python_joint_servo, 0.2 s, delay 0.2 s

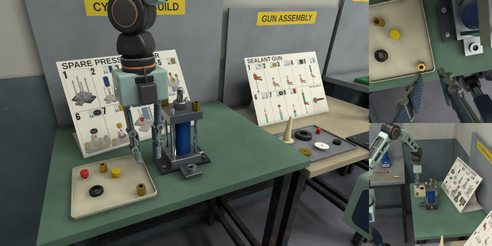R joints -29 39 15 97 -13 46 -130, 422 336 119, -1 0 -100, 0 -100 0, 31. Torso joints 387. Base. Camera -9 458 400, 80 -40 -44, -45 -89 -1
arm.servo_j([-0.512, 0.682, 0.264, 1.697, -0.226, 0.803, -2.263])
arm.gripper.move(0.031)
torso.move(0.387)
base.move(0.000, 0.000, 0.000)

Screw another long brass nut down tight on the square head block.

arm.servo_j([-0.551, 0.776, 0.257, 1.651, -0.259, 0.747, -2.339])
